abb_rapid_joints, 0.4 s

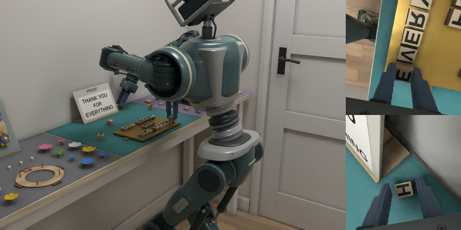R joints 97 31 -126 69 -49 39 137, 613 -160 34, 24 42 -87, 87 -50 0, 36. L joints 93 -9 -105 104 -91 74 -157, 263 -114 43, 0 0 -100, 100 0 0, 23. Torso joints 348. Base. Camera -713 1284 609, 54 -78 -31, -82 -57 0
T_ROB_R: MoveAbsJ [97.5,31.0,-125.5,69.3,-49.4,39.4,137.5], vmax, fine, tool0;
T_ROB_R: g_MoveTo 36.0;
T_ROB_L: MoveAbsJ [93.1,-8.9,-104.7,103.6,-90.7,74.5,-157.5], vmax, fine, tool0;
T_ROB_L: g_MoveTo 23.0;
Set_torso [348.2];
Set_base [0.0,0.0,0.0];

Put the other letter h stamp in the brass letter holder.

T_ROB_R: MoveAbsJ [96.2,30.7,-125.4,68.7,-49.4,38.3,137.1], vmax, fine, tool0;
T_ROB_R: g_MoveTo 16.0;
T_ROB_L: MoveAbsJ [91.9,-9.3,-106.3,102.9,-92.1,73.3,-157.5], vmax, fine, tool0;
T_ROB_L: g_MoveTo 13.2;
Set_base [-0.2,0.0,0.0];
